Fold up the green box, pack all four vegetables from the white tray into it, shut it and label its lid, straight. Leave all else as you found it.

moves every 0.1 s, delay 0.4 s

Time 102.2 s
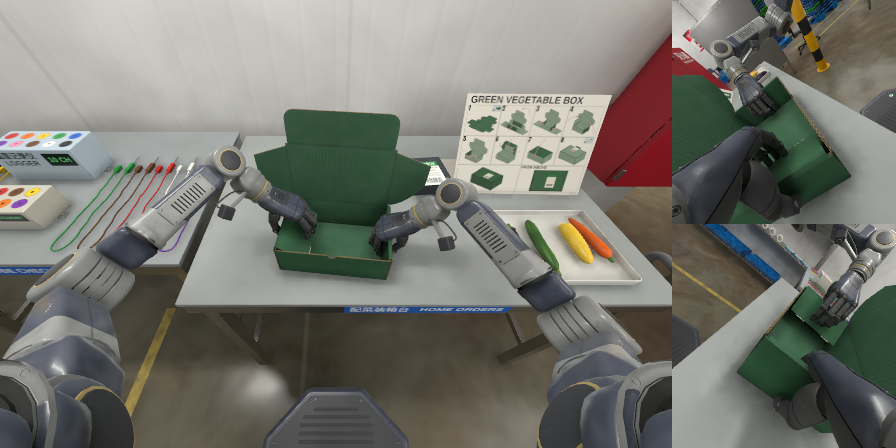C550 R534642345498600501400498509003t516539623i522557624m504558623r488557622l472558609e598604279 L472630352502600500401502511056t515488624i521420625m504415625r488420622l473418609e402590295 E500550

L497503499t501488499i500508499m500504500r500503500l500503500
Rt501530485i497479489 L498504499500500500500t500488499i500509499m500504500r500504500l500503500
L498504500t501488498i500509498m500505499r500504500l500504500
L498503500t501486497i500509498m500505499r500504500l500504500
L498503500t501486497i500508499m500505500r500504500l500504500
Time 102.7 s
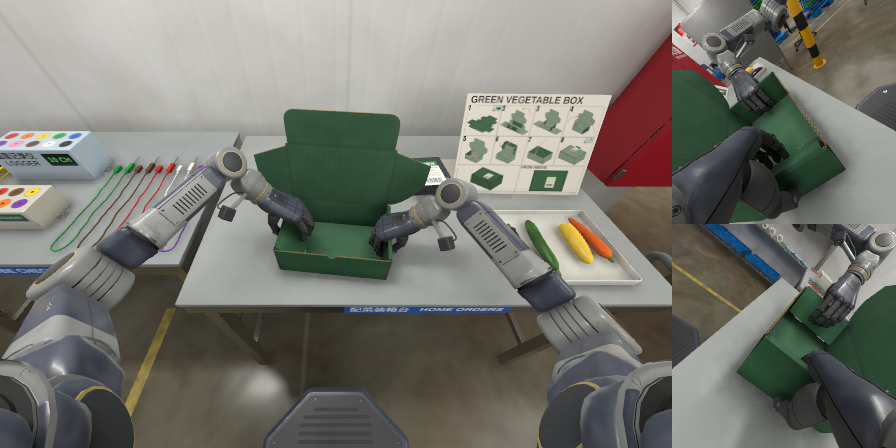C550 R534642345498600501400498509003t516539623i522557624m504558623r488557622l472558609e598604279 L470632352500600500401500512042t515480624i521425625m504421625r488425622l473423609e402589296 E500550

L498504500500500499500t501486497i500508499m500504500
L498504500500500497500t501486497i500508499m500504500r500503500l500503500
L497505501500500495500t501485496i500508498m500504499r500503500l500503500
L496510504499500492500t501485496i500510497m500504499r500503500l500503500
L496513505499500492500t501486496i500512497m500503499r500503500l500503500e503508497
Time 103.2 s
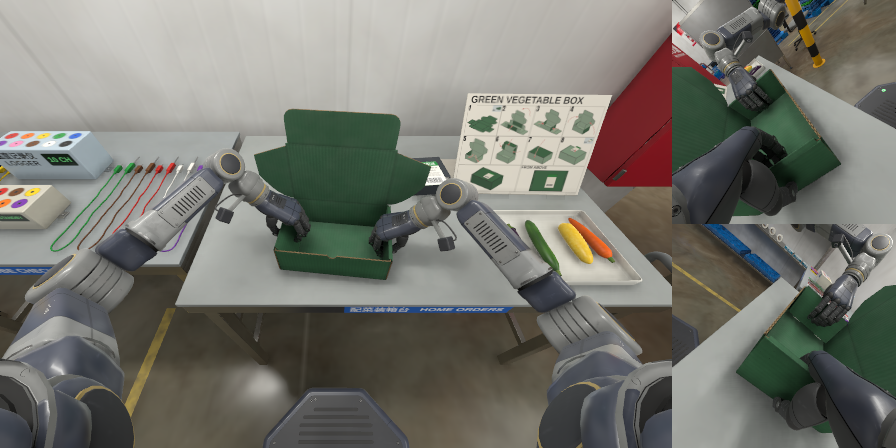C550 R534642345498600501400498510004t517539623i524557624m504558623r488557621l472558609e598604279 L468634352500600500401500512026t515472623i521433624m504428624r488431622l472429609e402590295 E500550

L498512504t501486496i499512497m500503500r500503500
R500505498 L500509502t500486496i499512497m500503500r500503500l500502500
Lt500486496i499512497m500503500r500503499l500502500
Lt500485495i499513496m500503499r500503499l500502500
Lt500483494i499513496m500503499r500503499l500502500
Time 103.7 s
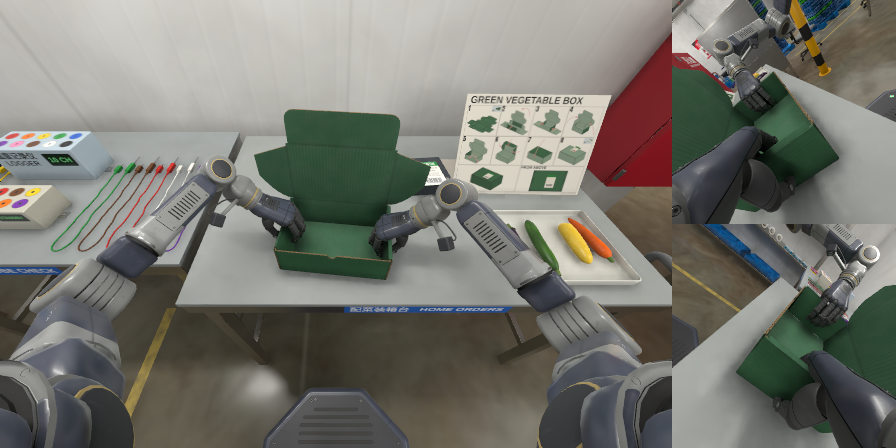C550 R534642345498600501401498510004t517539623i524557624m504558623r488557621l472558609e598604280 L467637353510599499401510512015t516465621i521436624m504434623r488435622l472433609e402593293 E500550

Lt500482493i500514495m500504499r500503500l500502500
Rt501529486i495479489 L502505501t501481493i500514495r500504499
Rt500515495i497490496m500499500r500498499 L502507501t501480492i500515495m500503499r500505498l500502500
Rt500499500i501500500m500501500r500501500 L503509500t500482494i499513496
Rt500498500i502501500m500502500r500502500l500502500 L503511500t500486496i499510497m500501500
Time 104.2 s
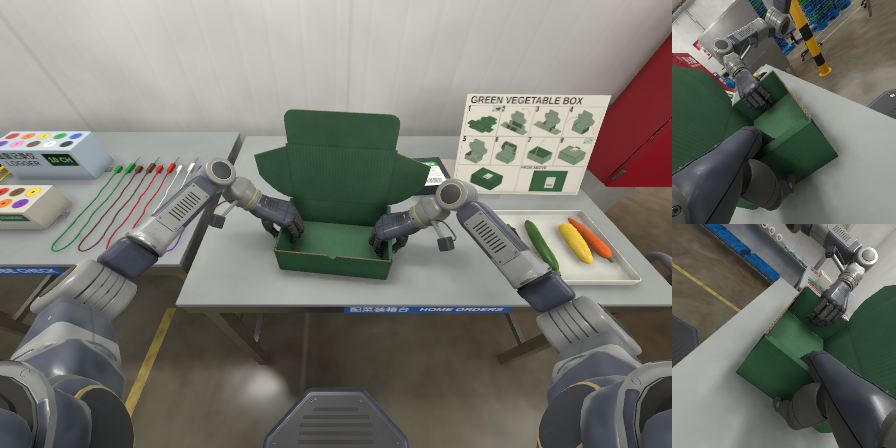C550 R534642345498600501401498510004t517539623i524556624m504558623r488557621l472558609e598604280 L466638354510599499401510512010t516463621i520440624m504437623r488438621l472436609e402594293 E500550

Rt500498500i502503500m500503500r500503500l500504500 L504513500t501486495i499506498m500499501r500500501
Rt500497500i501503500m500504500r500504500l500505500 L503513500t502486495
Rt500493500i500506500m500505501r500508500l500508500 L503511500t502487495i499505498
Rt499492501i498505501l501507500 L503512499m500499500r500502500
Rm500503501 L503514499t501489496i500505499
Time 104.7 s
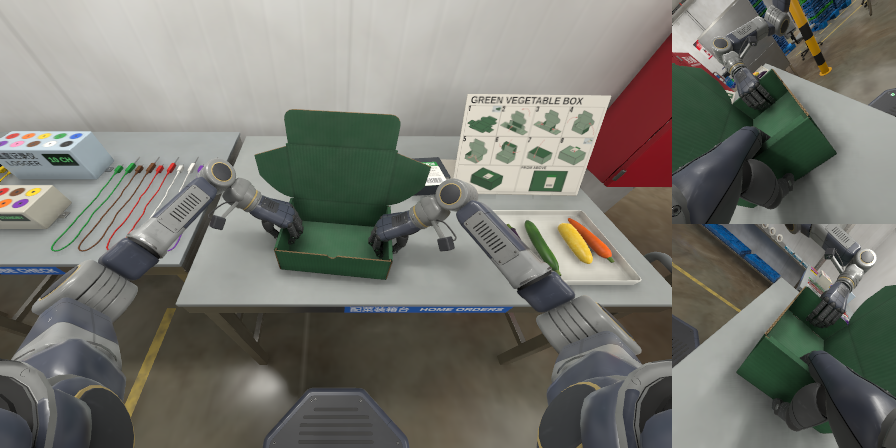C550 R534643345498600501400498509008t517536623i525558624m504559623r488558621l472559609e598604280 L466639354510599499401510512005t516462622i521443623m504440623r487441620l472438609e402594293 E500550

Ri497502501m500502501 L503516499i500504499r500501500
Rt499499500 L503518499
Ri498501500 L502519499r500499500
L502520499
hold
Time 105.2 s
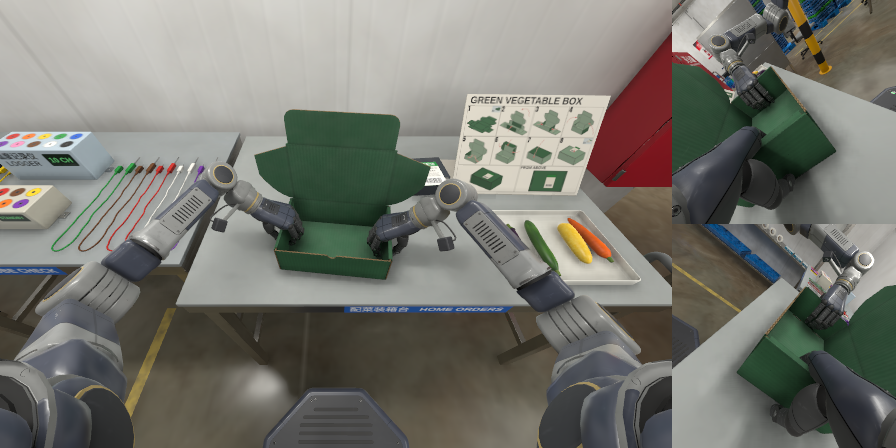C550 R533643345498600501400497509022t516528624i523565625m504565624r488567622l472568609e598604280 L466641354510599500401510512006t516463622i521443623m504439623r487442621l472438609e403595293 E500550

L501519498
Lt500488496r500501500
hold
hold
L501521498t500489496i500502499
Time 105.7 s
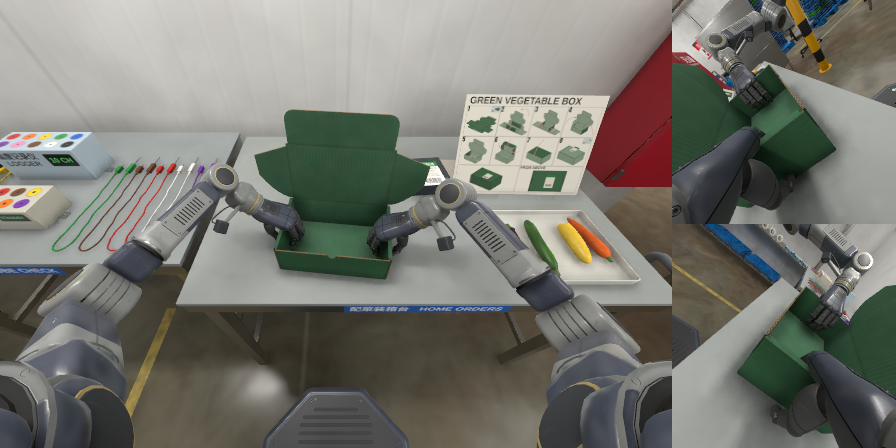C550 R533643346498600501400498509024t515527624i521566625m504566625r488567622l472569609e597604281 L466642355510599502401510512007t517464622i521444623m504439623r487441621l471438609e403596293 E500550

L501524498t500495499i500501500
L501524498t500499500m500501500
L500524498m500502500
hold
L499524498
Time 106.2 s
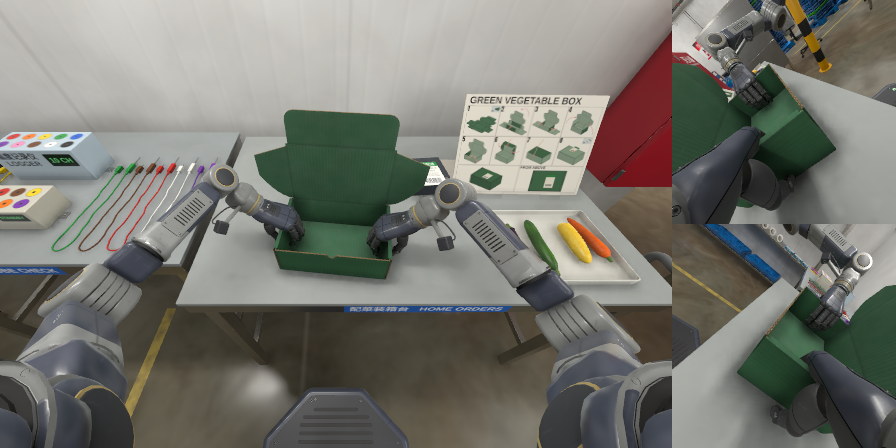C550 R533643346498600501400498509024t515527624i521566625m504566625r488567622l472569609e597604281 L466643355510599502401510512008t516465622i521444623m504439623r487442621l471439609e403596293 E500550

Li500499500
Lt500495499
R499502500t500495500i500505500m500505500r500505500l501505500 L499522498t500499499i500495500m500496500r500496500l500496500
R499491500t500489500i500511500m500511500r500510500l501511500 L498511498t499511500i500484501m500486501r500487500l500485500
R500478500r500509500 L498497498t499516501i500482502m500485502r500482500l500484500e498495503
R500465500t500494500 L499483498t499515501i500486502m500488502l501488500e496489504
R499457499 L500469498t499507501l502495500e495485505
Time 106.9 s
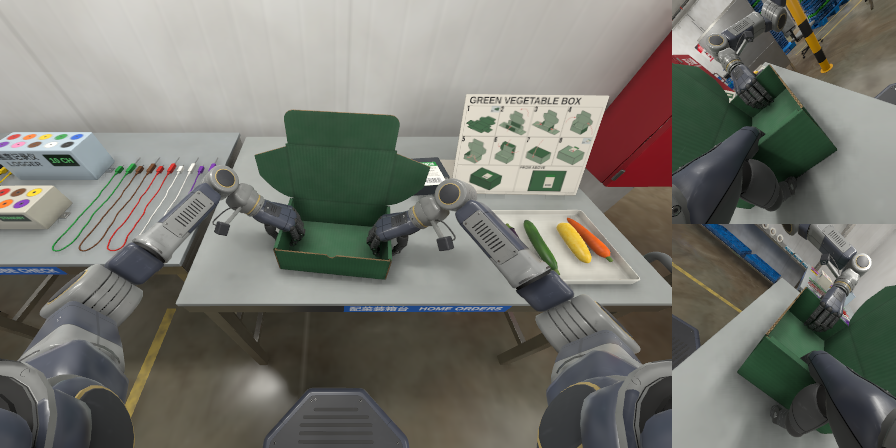C550 R533643346498600501400498509024t515527624i521566625m504566625r488567622l472569609e597604281 L467643355511599503401511512010t516467623i521444623m504441623r487442621l471439609e403597293 E500550

R500453496501501500500 L500458497i500497500e495483506
R503455495500503500500 L499454498r500499500e495481507
R506462493500507501500 L498452498500498499500e493479505
R509470491501511502500 L496454497500495499500
R512479488501514502500 L489464493500490499500
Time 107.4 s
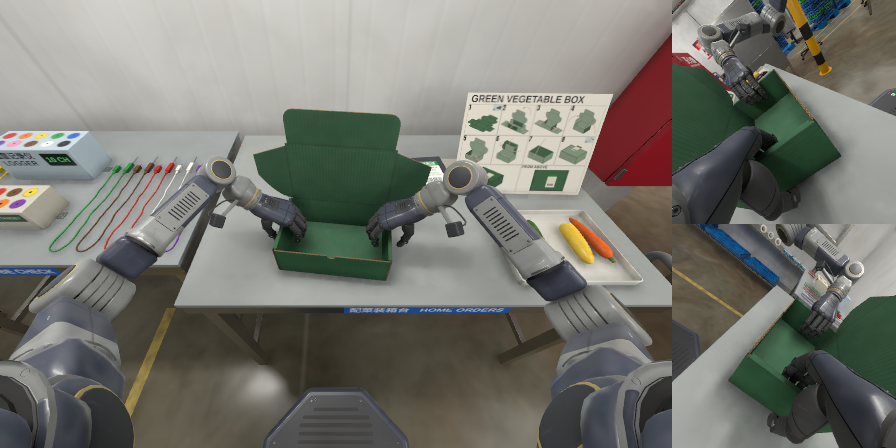C550 R533631344498600500400498509045t515517624i521577625m504577625r488577622l473579609e600598282 L467637353510599500401510512042t515483624i521425625m504425625r487424621l471422610e401592292 E500550

R514485486501515502500e514503479 L484476489500486499500
R514490485501516502500e513505476 L482485487500484499500
R514493486502516502500e510507475 L482490488500483499500
R513494486502516502500 L483493489501483499500
R513494486501516502500 L483493489501483498500
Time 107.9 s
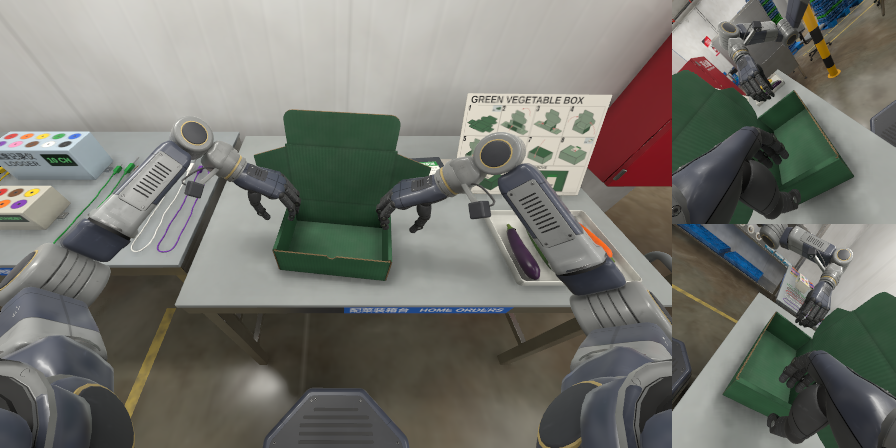C550 R536611341496600502403496522046t515516624i521577625m504577625r488577622l473579609e605593279 L465613352511599500401511506045t515483624i521423625m504424625r487423621l472421610e396584292 E500550

R514493486501516502500 L483493488500483498500e486503473
R514493486501517502500 L482493488500483499500
R513493486501517502500 L483492488500484499500
R513493486501516502500 L483492489501484499500
R514493486501516502500 L483493489501483499500
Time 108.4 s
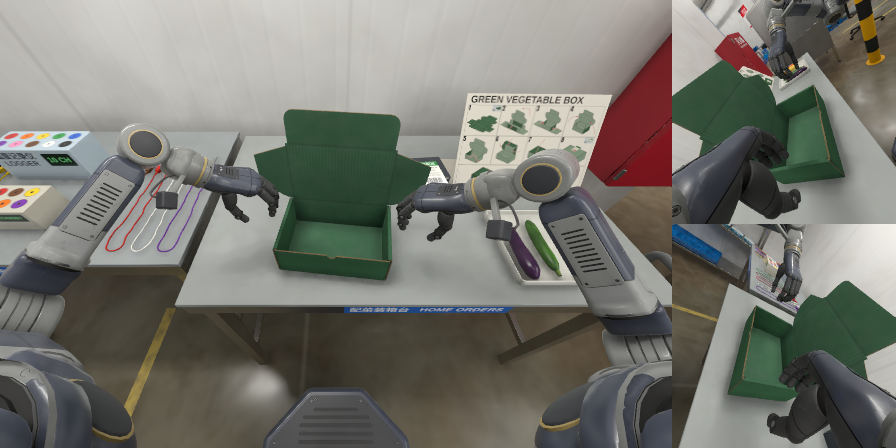C550 R544605333493600507416490553046t515516624i521577625m504577625r488577622l473579609e611597266 L454605346513599505405514472045t515483624i521423625m504424625r487423621l472421610e386586278 E500550

R514493486501516502500 L483493488500483499500
R514493486501516502500e501503479 L482492488500483499500e494499475
R513494487501515501500 L483492489500485499500e494498476
R508496491501509501500 L490496493500491499500
hold
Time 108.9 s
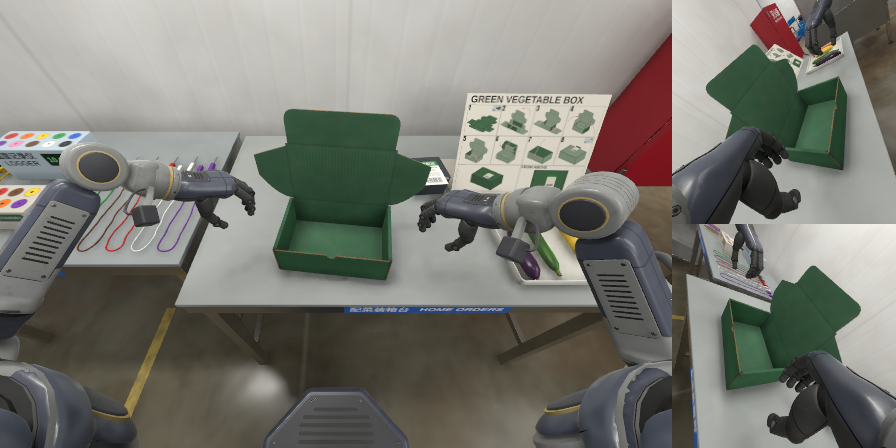C550 R552601326492599512437486577046t515516624i521577625m504577625r488577622l473579609e612601253 L445601341513599510419516443045t515483624i521423625m504424625r487423621l472421610e380588263 E500550

hold
L501500500
hold
L500499498
L499499497
